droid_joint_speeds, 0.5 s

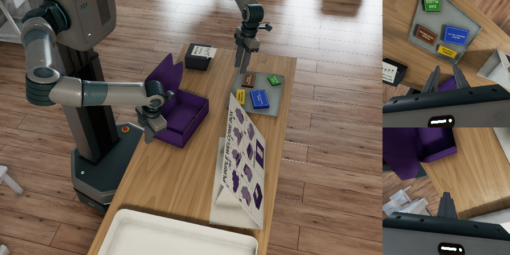R joints 101 44 -114 94 -75 82 -24, 592 -301 172, -21 -2 -98, 92 -34 -19, 0. L joints 94 36 -103 77 106 -79 -85, 694 234 178, -9 -15 -98, 83 -55 0, 40. Torso joints 833. Base. Camera 1325 -1055 1345, -39 55 -73, 84 54 -4

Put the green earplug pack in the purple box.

[0.00, 0.00, 0.00, 0.00, 0.00, 0.00, 0.00, 1.00, -0.04, 0.04, -0.02, -0.18, -0.04, 0.07, 0.48, 0.55, 0.000, 0.000, 0.000, 0.000]
